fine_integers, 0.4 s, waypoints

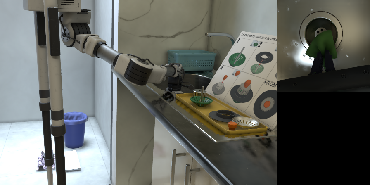R 711 -107 692, 5 -1 -100, -16 -99 0, 9. Base. Camera -88 -1278 1196, 43 86 -28, 90 -44 4
71134,-10696,69213,31232,-2435,728,901,0,0,0

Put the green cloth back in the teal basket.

73579,-15663,69083,31095,-2489,1792,458,11,2,-1
